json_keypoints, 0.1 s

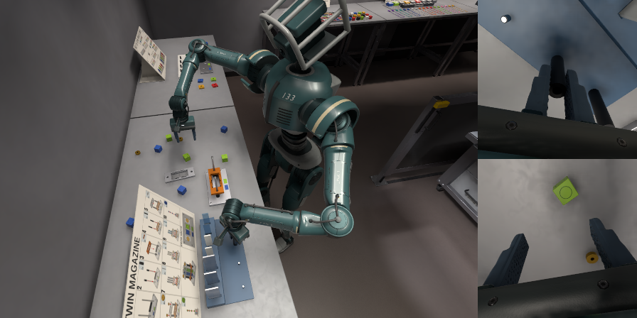R 422 -299 126, 0 0 -100, 94 -34 0, 72. L 460 248 59, 0 0 -100, 18 -98 0, 17. Base. Camera 626 581 919, -34 -58 -74, -86 51 -1
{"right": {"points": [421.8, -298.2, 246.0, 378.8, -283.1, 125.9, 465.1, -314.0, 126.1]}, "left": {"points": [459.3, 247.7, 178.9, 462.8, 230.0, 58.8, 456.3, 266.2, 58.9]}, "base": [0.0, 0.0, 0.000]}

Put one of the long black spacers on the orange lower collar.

{"left": {"points": [458.4, 247.4, 200.9, 461.2, 233.5, 80.8, 456.0, 262.0, 80.9]}, "base": [-0.2, 0.1, 0.000]}
